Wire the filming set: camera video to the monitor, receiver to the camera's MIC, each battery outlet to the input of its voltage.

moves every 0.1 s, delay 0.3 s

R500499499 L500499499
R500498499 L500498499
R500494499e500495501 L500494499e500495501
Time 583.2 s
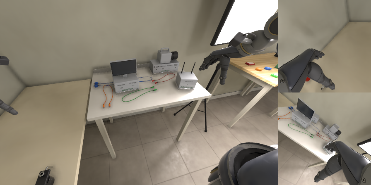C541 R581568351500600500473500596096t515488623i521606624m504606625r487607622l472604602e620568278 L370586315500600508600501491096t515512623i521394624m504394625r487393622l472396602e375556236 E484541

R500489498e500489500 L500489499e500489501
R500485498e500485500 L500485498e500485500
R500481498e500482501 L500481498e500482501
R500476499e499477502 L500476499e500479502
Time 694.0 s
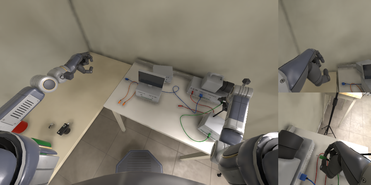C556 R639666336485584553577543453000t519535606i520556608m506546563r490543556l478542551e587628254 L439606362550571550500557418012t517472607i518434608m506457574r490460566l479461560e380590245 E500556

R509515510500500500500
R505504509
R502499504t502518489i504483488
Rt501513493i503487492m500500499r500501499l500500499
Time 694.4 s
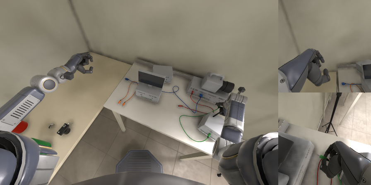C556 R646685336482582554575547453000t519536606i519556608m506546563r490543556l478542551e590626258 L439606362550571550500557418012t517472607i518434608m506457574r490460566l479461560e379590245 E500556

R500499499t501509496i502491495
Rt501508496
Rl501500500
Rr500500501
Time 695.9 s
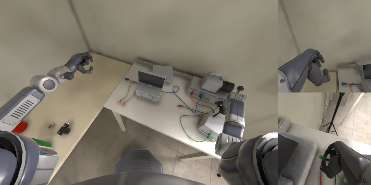C556 R649687340479583552576547455000t519535606i519556608m506546562r490544556l478542550e593624262 L439606362550571550500557418012t517472607i518434608m506457574r490460566l479461560e380590245 E500556

R502498504
R501499502
Rt501510495i501490494m500500501l500500501
Rt502512493i502488492
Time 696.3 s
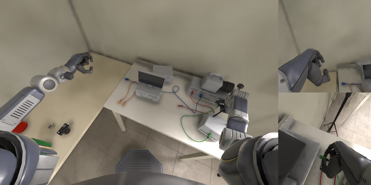C556 R650687342474584548577548458000t519535606i519556608m506546562r490544556l478542550e596620265 L439606362550571550500557418012t517472607i518434608m506457574r490460566l479461560e379590244 E500556

Rt502514492i503487491
Rt502519489i504483488
R501499501t504527480i506475479m500499501r500499500l501499500
R501498503500501500500t505530476i508473475
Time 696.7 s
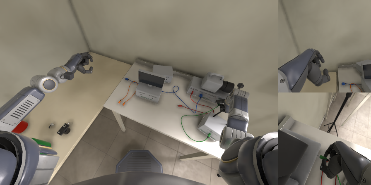C556 R650687343474584548577548458000t518535606i519556608m506546562r490544556l478542551e596620266 L439606362550571550500557418012t517472607i518434608m506457574r490460566l479461560e380590245 E500556

R502498505500502500500t505531475i508472474
R503497505500502499500t505530476m500500499
R502498503i508471473
hold
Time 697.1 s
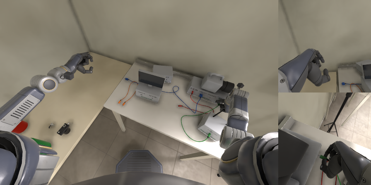C556 R650687343474584548577548458000t518536606i519556608m506545563r490543556l478542551e596619267 L439606362550571550500557418012t517472607i518434608m506457574r490460566l479461560e380590245 E500556

hold
R503498504501501500500
R504497507
R505496509500502500500
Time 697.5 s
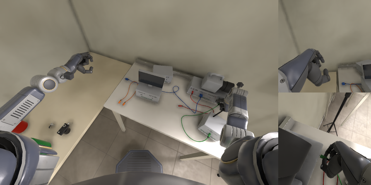C556 R651687345476584548577547456000t518538606i518558608m507545563r490543556l478541551e597619268 L439606362550571550500557418012t517472607i518434608m506457574r490460566l479461560e380590245 E500556

R506496511
R506496513501501499500
R505496512
hold
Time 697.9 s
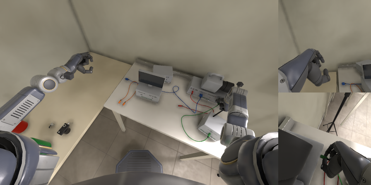C556 R651687346476584548576547455000t517538605i518558608m507545562r490543556l478541551e597617271 L439606362550571550500557418012t517472607i518434608m506457574r490460566l479461560e380590245 E500556

R505496510
hold
hold
R503497506501500500500
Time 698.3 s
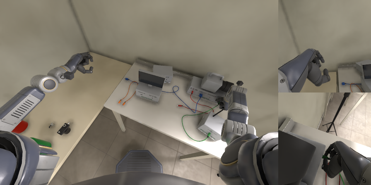C556 R652687348477585548575547453000t515540605i518559608m507545562r490543556l478541551e598615274 L439606362550571550500557418012t517472607i518434608m506457574r490460566l479461560e380590246 E500556

R501498502
R499499498
R498499495500500500500
R497499495
hold
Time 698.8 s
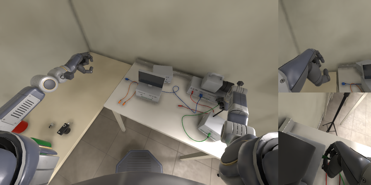C556 R651687347477584549575547453000t515540605i518560608m507545562r490543556l478541551e598616272 L439606362550571550500557418012t517472607i518434608m506457574r490460566l479461560e380590245 E500556

hold
hold
R499498498500500500500
hold
hold
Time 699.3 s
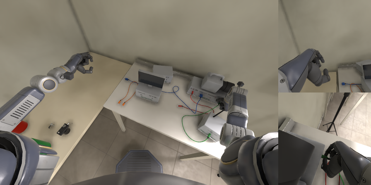C556 R650687345477584549575547454000t517540605i518559608m507545562r490543556l478541551e596618269 L439606361550571550500557418012t517472607i518434608m506457574r490460566l479461560e379590244 E500556

hold
Rt505524481i507471479
R499499496t502511493i503486493
R499499495t500499500i500500501
R498500495t500499500i500502500
Rt500498499i499504499
Rt500497499i499504499
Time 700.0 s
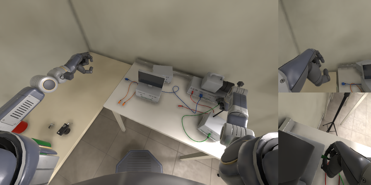C556 R651687345477584549575547454000t517539606i518559608m507545562r490543556l478541551e596618269 L439606361550571550500557418012t517472607i518434608m506457574r490460566l479461560e379590244 E500556

Rt500489501i499508499m500499504r500499502l500500502
Rt500491502i499504500m500499506r500498506l500499503
Rt500495501i500501500m500500507l500498506
Rt500499500m500500506
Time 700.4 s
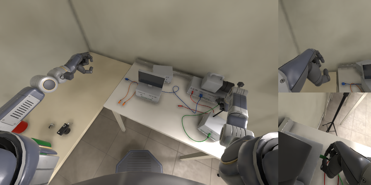C556 R651687345477584549575547454002t517536605i518563608m507545562r490543556l478541551e596618269 L439606361550571550500557418012t517472607i518434608m506457574r490460566l479461560e380590244 E500556

Rm500500505r500500502l500500503
Rm500500504r500500502l501500502
Rr500500502
Rr500500502
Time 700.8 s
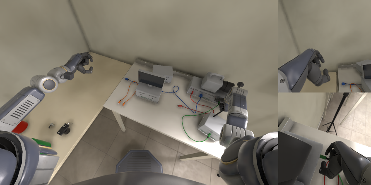C556 R650687345477584549575547454012t517528607i517566608m507544570r490541562l478539557e596618269 L439606362550571550500557418012t517472607i518434608m506457574r490460566l479461560e379590244 E500556

Rr500500502l500500501
R499499498
R500498498
R501494496
R502490494
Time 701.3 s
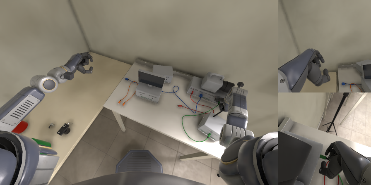C556 R650687345477584549575547454012t517528606i517566608m507544574r490541565l479539559e596618269 L439606361550571550500557418012t517472607i518434608m506457574r490460566l479461560e379590244 E500556

R503488493
R504488493
R502492495
hold
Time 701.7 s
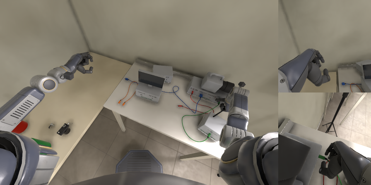C556 R651685343477584549575547453012t517528606i517566608m507544574r490541566l478539559e596619267 L439606361550571550500557418012t517472607i518434608m506457574r490460566l479461560e379590244 E500556

R500499499
hold
hold
hold
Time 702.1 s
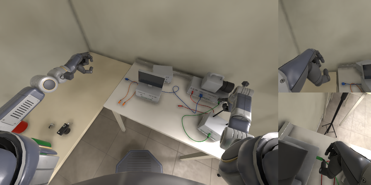C556 R652681342477584549575547454012t517528606i517566608m507544574r490541566l478539559e596620266 L439606362550571550500557418012t517472607i518434608m506457574r490460566l479461560e379590245 E500556

hold
R500499500
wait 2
R495493500500498499500
R491487501500494497500
R485479502500490494500
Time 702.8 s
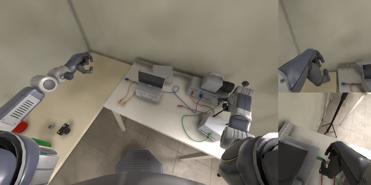C556 R652681342477584549575547454012t517528606i517566608m507544574r490541566l478539559e597619266 L439606362550571550500557418012t517472607i518434608m506457574r490460566l479461560e379590244 E500556

R479472503500487492500
R477470504501485492500
R477469504501484492500
R477469505501484492500e496505491
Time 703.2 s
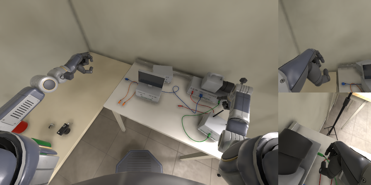C556 R647674343477586546583542462012t517528606i517566608m507544574r490541566l478539559e595622263 L439606361550571550500557418012t517472607i518434608m506457574r490460566l479461560e379590244 E500556

R477469505501485492500e498503492
R477469504501485492500
R477470504500484492500
R477474504500485492500
